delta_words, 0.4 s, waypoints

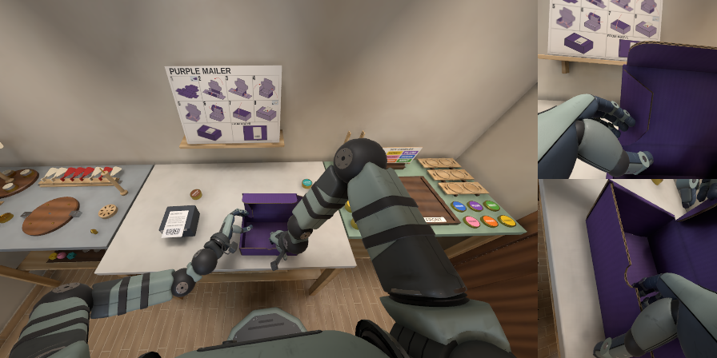R 41 703 256, 13 98 -15, -54 20 82, 72, tips 13 0 105, 17 82 105, 3 87 104, -11 77 102. L -77 596 326, 76 50 42, 35 24 -91, 38, tips 12 -13 104, 17 -62 105, 4 -66 105, -11 -66 102. Base. Camera 725, 0 75 66, 100 0 0

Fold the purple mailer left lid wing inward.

R right 5 down 10 near 6 tipnear 3 tipright 2 close 3t500500500i500499501m500497502r500500500 L left 15 down 2 near 14 tipnear 2 cw 4 open 1t500500500i501497500m500500500r500500500 B500500500
